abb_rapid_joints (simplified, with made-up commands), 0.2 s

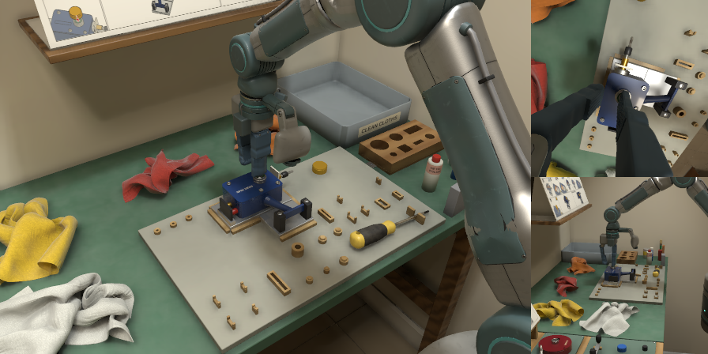R joints 9 37 89 0 54 -92, 628 -91 103, 0 0 -100, -99 12 0, 26. Torso joints 113. Base. Camera 13 436 695, 59 -53 -60, -66 -75 0
MoveAbsJ [8.6,36.6,89.3,-0.1,53.7,-91.7], v10, fine, tool0;
g_MoveTo 25.7;
Set_torso [113.4];
Set_base [0.0,0.0,0.0];

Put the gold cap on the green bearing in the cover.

MoveAbsJ [8.6,35.8,88.5,-0.1,55.4,-91.7], v80, fine, tool0;
